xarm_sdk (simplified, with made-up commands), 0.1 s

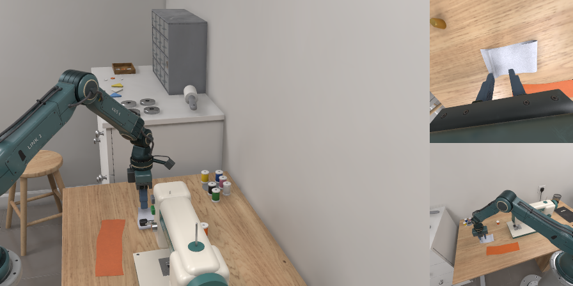R 570 12 48, 0 0 -100, -74 -67 0, 32. Camera -417 -744 784, 81 42 -40, 47 -88 3
arm.set_servo_cartesian([570.2, 12.4, 48.1, -179.9, -0.3, -48.0])
arm.set_gripper_position(248)

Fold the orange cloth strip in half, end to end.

arm.set_servo_cartesian([524.3, 25.0, 57.7, -180.0, 0.0, -50.9])
